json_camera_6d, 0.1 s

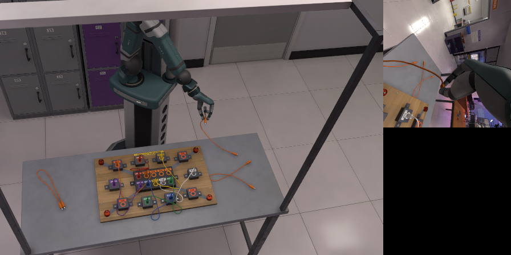R 69 -50 2070, -2 94 34, 100 3 -1, 0, tips 15 36 124, 16 59 126, 6 44 64. Base. Camera 1846, 10 -63 -77
{"arm": {"position": [0.069, -0.050, 2.070], "rotation": [0.023, -0.336, 0.942, 1.000, 0.028, -0.014], "gripper": 0.000, "thumb": [0.015, 0.036, 0.124], "index": [0.016, 0.059, 0.126], "middle": [0.006, 0.044, 0.064]}, "base": [0.000, 0.000, 0.000]}

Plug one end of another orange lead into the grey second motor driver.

{"arm": {"position": [0.059, -0.038, 2.077], "rotation": [0.140, -0.420, 0.897, 0.988, 0.118, -0.099], "gripper": 0.000, "thumb": [0.015, 0.041, 0.123], "index": [0.016, 0.053, 0.124], "middle": [0.006, 0.044, 0.065]}, "base": [0.000, 0.000, 0.000]}
